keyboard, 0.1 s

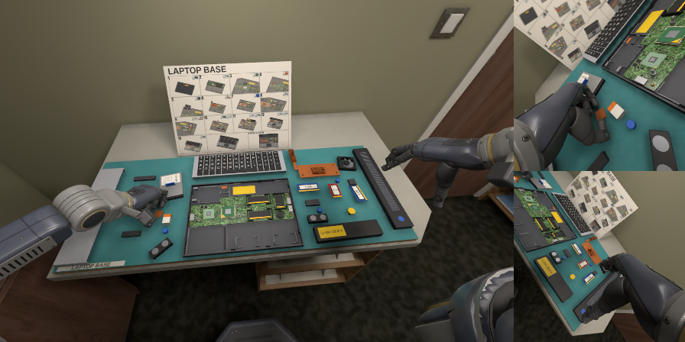R 329 371 286, 0 100 0, -52 0 86, 96, tips 15 -12 123, 21 106 124, 4 106 125, -13 107 122, -28 104 102. L -286 566 323, -1 100 0, -25 0 -97, 16, tips 17 -25 106, 17 -68 107, 6 -44 74, -10 -40 66, -22 -39 60. Base. Camera 1431, 0 76 65, 100 0 0

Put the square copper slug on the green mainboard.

L> f2 x1 index 0 2 0
